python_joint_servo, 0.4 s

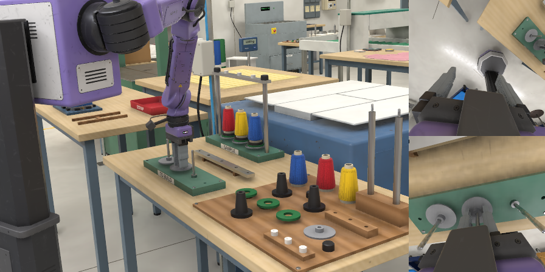R joints 105 -7 24 87 -42 -33 94, 459 -56 39, 0 0 -100, -43 -90 0, 27. L joints 170 87 25 131 -34 -124 86, 360 330 364, 0 0 -100, 0 -100 0, 94. Torso joints 839. Base. Camera -784 -1088 534, 77 58 -25, 59 -81 -6
right.servo_j([1.827, -0.127, 0.424, 1.515, -0.733, -0.576, 1.641])
right.gripper.move(0.027)
left.servo_j([2.974, 1.514, 0.440, 2.293, -0.598, -2.156, 1.507])
left.gripper.move(0.094)
torso.move(0.839)
base.move(0.000, 0.000, 0.000)

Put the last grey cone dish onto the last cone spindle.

right.servo_j([1.852, -0.120, 0.433, 1.535, -0.726, -0.585, 1.639])
right.gripper.move(0.033)
